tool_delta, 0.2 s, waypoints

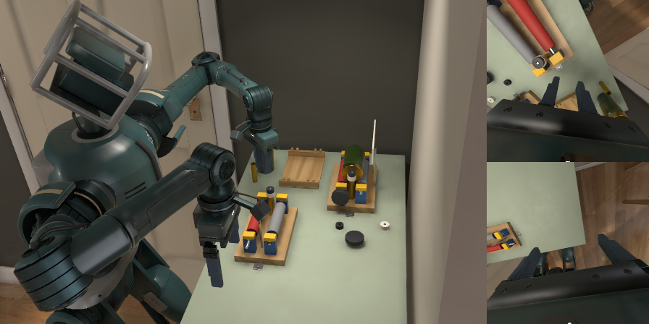R -96 687 762, 0 100 -1, -23 -1 -97, 110. L -20 816 1268, 0 100 -1, -49 0 87, 33. Base. Camera 957, -5 53 85, 100 9 0

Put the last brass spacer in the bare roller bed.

R500500500 L486547513499500491500 B500500500
